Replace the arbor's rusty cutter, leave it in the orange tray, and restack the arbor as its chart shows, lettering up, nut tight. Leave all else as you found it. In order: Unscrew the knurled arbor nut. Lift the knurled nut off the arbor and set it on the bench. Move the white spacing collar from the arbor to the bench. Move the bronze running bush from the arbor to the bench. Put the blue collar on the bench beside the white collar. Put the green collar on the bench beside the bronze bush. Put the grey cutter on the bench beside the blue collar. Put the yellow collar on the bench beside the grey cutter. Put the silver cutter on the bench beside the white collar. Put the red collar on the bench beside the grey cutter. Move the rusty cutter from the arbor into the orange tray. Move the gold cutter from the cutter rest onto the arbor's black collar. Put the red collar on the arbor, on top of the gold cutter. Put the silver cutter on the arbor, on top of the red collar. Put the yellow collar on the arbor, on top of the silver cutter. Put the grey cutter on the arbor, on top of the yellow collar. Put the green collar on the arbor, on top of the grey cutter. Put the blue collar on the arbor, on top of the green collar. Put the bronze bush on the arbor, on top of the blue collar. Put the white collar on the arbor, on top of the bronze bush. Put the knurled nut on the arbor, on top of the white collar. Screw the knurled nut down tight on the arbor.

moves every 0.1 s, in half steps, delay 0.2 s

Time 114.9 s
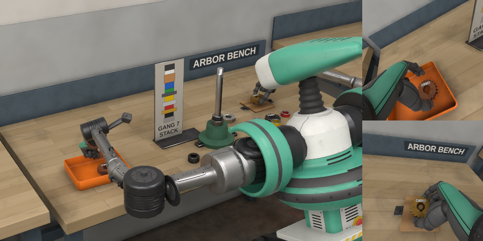C528 R580730732452587488475500597034t515513624i515580625m506544564r490541557l478540552e678693663 L447725610523596513547500412070t515495624i524412625m506408625r490460565l479461558e482682506

R498428494 L598462525506506487500l500500501
R489410483r499502499l500501499 L607468526506506487500
R477406464 L608470528506506487500
R465412445501498502500 L609472529507508486500
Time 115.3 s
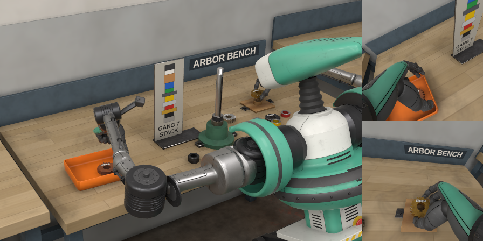C528 R579720732452587488475500597035t515513624i515580625m506545563r490542556l478541551e677690663 L464716615530594515544500410069t515495624i524412625m506411625r490460566l478461559e482681505

R457416431 L609472529507508484500
R452420424503500501500 L606472527505506485500
R449422421 L598472525506506487500
R449424421e470476516 L582478521504506490500
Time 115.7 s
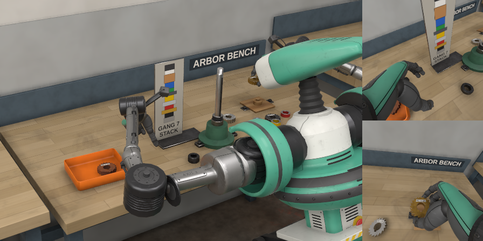C528 R572703720451587488474499597035t515513624i515580625m506545563r490543556l478542551e675687665 L486710621540590517540500408069t515495624i524412625m506411625r490460566l478461560e481681507

R451422421501498502500 L558484515503504492500
R452420422 L532490509
R451424421
R450422423503500501500
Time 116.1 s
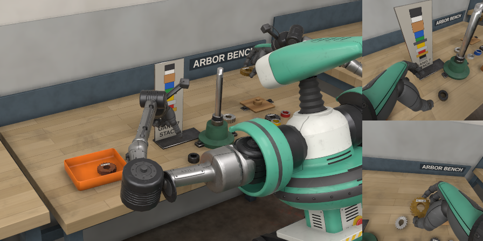C528 R562688705451586489474498597035t515513624i515580625m506545563r490543556l478542551e668682669 L501706625546587518537500407069t515495624i524412625m506411625r490460566l478461560e480680510

R450422423 L497498499502500499500
R451424421 L499498498
R450430419501498502500
R447444418
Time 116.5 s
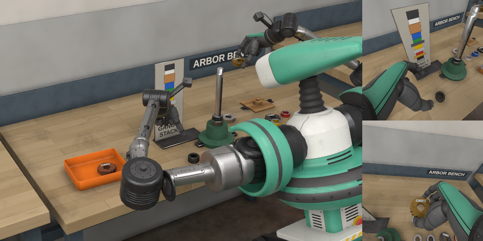C528 R552672689450586490475496597035t515513624i515580625m506545563r490543556l478542551e655675672 L501705626546587518537500407069t515495624i524412625m506411625r490460566l478461560e480680510

R447460416
R447478418
R452494424503500501500
R464506443
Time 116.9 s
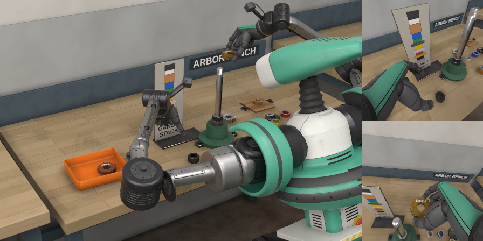C528 R542662672450586490474496596035t515513624i515580625m506545563r490543556l478542551e641668673 L501705625546587518537500407069t515495624i524412625m506411625r490460566l478461560e480680510

R479518465
R492518486
R499510496
hold
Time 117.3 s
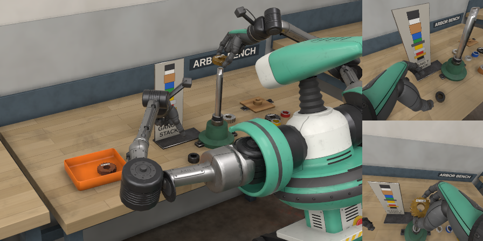C528 R535665662450586491474494596035t515513624i515580625m506545563r490543556l478542551e635667672 L501705625546587518537500407069t515495624i524412625m506411625r490460566l478461560e480680510

hold
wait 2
R501510502
R501524502
R501538502
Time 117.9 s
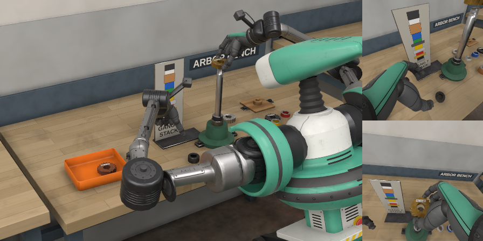C528 R535665662449586491474495596035t515513624i515580625m506545563r490543556l478542551e635667673 L501705625546587519537500407069t515495624i524412625m506411625r490460566l478461560e480680510

R502546499
R502554499
R502560499
R500572500
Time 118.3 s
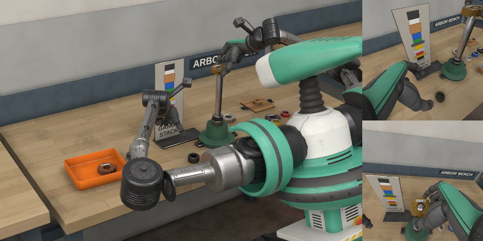C528 R535674662449586491474495596035t515513624i515580625m506545563r490543556l478542551e637672673 L501705625546587518537500407069t515495624i524412625m506411625r490460566l478461560e480680510

R500586500
R501594502
R501594502
R500590500
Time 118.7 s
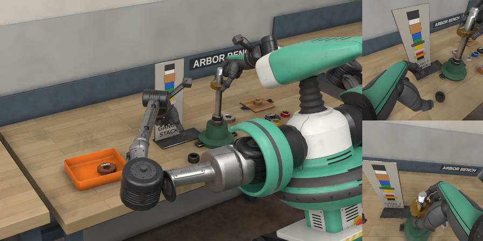C528 R535689662449586491474495596035t515513624i514580625m506545563r490543556l478542551e641680674 L501705625546587519537500407069t515495624i524412625m506411625r490460566l478461560e480680510

R500584500
R502564499
R502540499t500519497i502482497
R500518500500502500500t500507500i501494500
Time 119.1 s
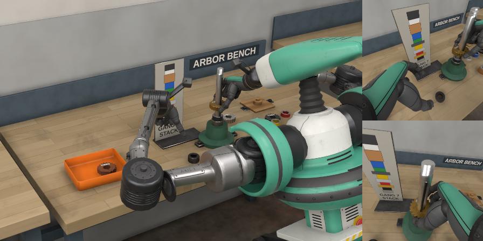C528 R535707662449586491474495596035t515512624i514580626m506545563r489543556l478542551e644687674 L501705625546587519537500407069t515495624i524412625m506411625r490460566l478461560e480680510

R500508500t500499500i500501500
Rt500499500
Rt500498500i500502500
Rt500498500i500502500
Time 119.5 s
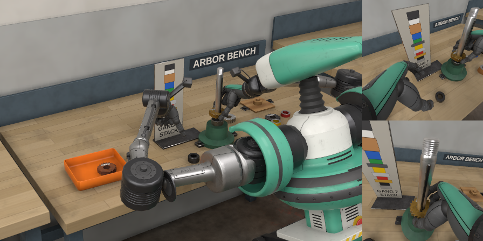C528 R535711662449586491475495597037t515511624i515581626m506545563r489543556l478542551e644689674 L501705625546587519537500407069t515495624i524412625m506411625r490460566l478461560e480680510

Rt500495500i500506500m500499502r500499501l500499501
Rt500493500i500508500m500499505r500499502l501497503
Rm500498507r500498506l500499504
Rt500497500m500499507r500499504l501498504
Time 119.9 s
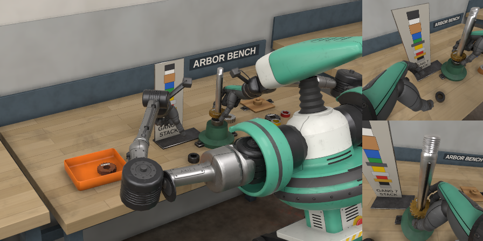C528 R535711662449586491475495597045t515506624i515587626m506544565r490542556l478541552e644689674 L501705625546587519537500407069t515495624i524412625m506411625r490460566l478461560e480680510

Rm500500506r500498507l501500505
Rr500499505
Rm500500503r500499505l501500503
R500498500r500500502
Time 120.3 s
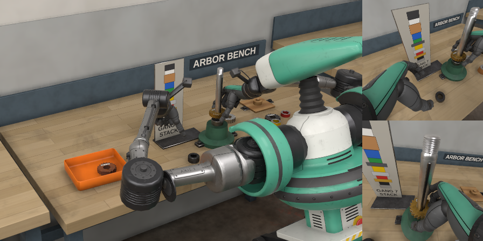C528 R535711662449586491475495597049t515503624i515590626m506543573r490540564l479539557e644689674 L501705625546587519537500407069t515495624i524412625m506411625r490460566l478461560e480680510

Rm500500501l500500502
Rl500500501
R506496500
R516492502
R536486509
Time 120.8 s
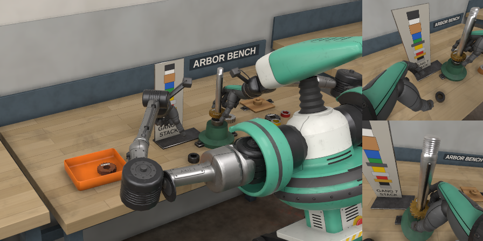C528 R535711662449586491475495597049t515503624i515590626m506543574r490540566l478539559e644689674 L501705625546587519537500407069t515495624i524412625m506411625r490460566l478461560e480680510

R559480517
R576480528t500505500i500496500
R587488538497502499500t500511500i500490500
R589502548t500511500i500490500
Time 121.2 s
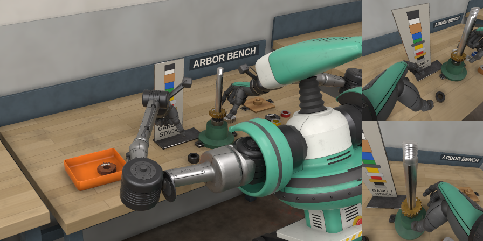C528 R546707666449586491475495597048t515503624i515590626m506543574r490540566l478539559e656687672 L501705625546587519537500407069t515495624i524412625m506411625r490460566l478461560e480680510

R586516558497504499500t500505500i501496500m500500499
R584524565499506498500t500499500m500501500
R583526568499506498500t500500499i500497500m500501500
R583526568497506499500t500509499i500488499m500500499r500500498l501500499
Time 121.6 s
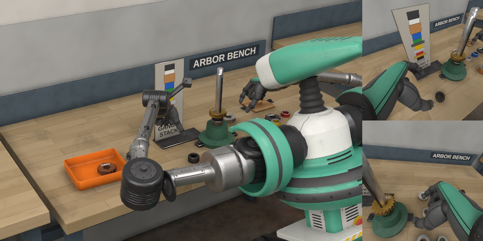C528 R563710677449586492478496597035t515512624i515582626m506544574r490540566l478539559e677686664 L501705625546587519537500407069t515495624i524412625m506411625r490460566l478461560e480680510

R583526568497506499500t500501500i500499500m500499500r500500501l501500500
R583526568497506499500t500501501i500502500
R583526568499506498500i500505500m500500501r500500501l500500501
R583526568499506498500t500499500
